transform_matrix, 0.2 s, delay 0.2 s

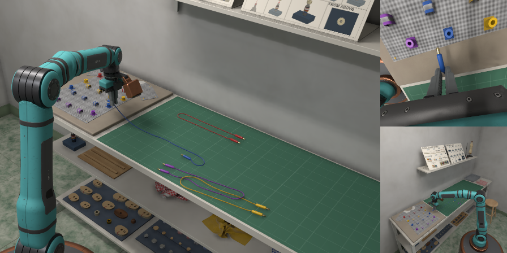R 605 397 84, 0 -1 -100, 98 21 0, 9. Base. Camera -240 -1155 1054, 54 65 -53, 78 -62 4
matrix: -0.208 0.978 0.004 0.605 0.978 0.208 -0.007 0.397 -0.008 0.002 -1.000 0.084; gripper: 0.009
base: 0.000 0.000 0.000

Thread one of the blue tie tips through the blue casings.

matrix: -0.209 0.978 0.000 0.592 0.978 0.209 0.000 0.456 0.000 0.000 -1.000 0.060; gripper: 0.000
